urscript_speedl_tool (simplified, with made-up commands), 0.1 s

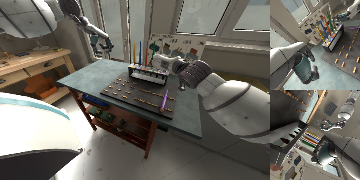R 153 193 540, 20 1 98, -98 -7 20, 1, tips 21 43 153, 24 75 155, 9 56 79. L -206 201 621, 0 100 -1, -83 -1 -56, 9, tips 24 -37 133, 27 -78 135, 9 -54 93. Camera 388, 0 64 77, 100 0 0

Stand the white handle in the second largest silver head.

right: speedl(in_tool([0.025, -0.007, 0.001, 0.00, 0.00, 0.00]), a=5)
right: rq_move(255)
right: set_thumb([0.000, 0.000, 0.000])
right: set_index([0.000, 0.000, 0.000])
right: set_middle([0.000, 0.000, 0.000])
left: speedl(in_tool([0.000, 0.000, 0.000, 0.00, 0.00, 0.00]), a=5)
left: rq_move(236)
left: set_thumb([0.000, 0.000, 0.000])
left: set_index([0.000, 0.000, 0.000])
left: set_middle([0.000, 0.000, 0.000])
